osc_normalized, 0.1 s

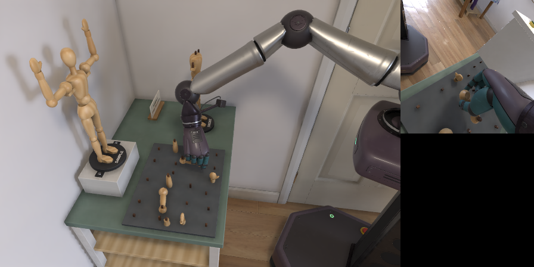R 554 258 69, 9 -8 -99, -74 66 -12, 14, tips 15 26 124, 15 65 126, 6 45 63, -10 42 56, -22 41 51. Camera 218 763 745, 41 -62 -67, -84 -55 -1

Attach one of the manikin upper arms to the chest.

[-0.002, -0.007, 0.029, -0.001, 0.001, -0.014, 1.00, 0.000, 0.000, 0.000, 0.000, 0.000, 0.000, 0.000, 0.000, 0.000, 0.000, 0.000, 0.000, 0.000, 0.000, 0.000]
